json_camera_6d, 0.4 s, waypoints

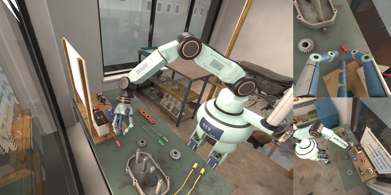R -132 179 714, -13 99 -7, -97 -11 19, 23, tips 0 -20 146, 16 10 146, -17 10 146. Base. Camera 613, 9 -83 -55
{"arm": {"position": [-0.132, 0.179, 0.714], "rotation": [-0.184, -0.090, -0.979, -0.975, -0.110, 0.193], "gripper": 0.023, "thumb": [0.000, -0.020, 0.146], "index": [0.016, 0.010, 0.146], "middle": [-0.017, 0.010, 0.146]}, "base": [0.000, 0.000, 0.000]}

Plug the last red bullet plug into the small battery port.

{"arm": {"position": [-0.141, 0.225, 0.713], "rotation": [-0.157, -0.108, -0.982, -0.979, -0.114, 0.170], "gripper": 0.023, "thumb": [0.000, -0.020, 0.146], "index": [0.017, 0.010, 0.146], "middle": [-0.017, 0.010, 0.146]}, "base": [0.000, 0.000, 0.000]}
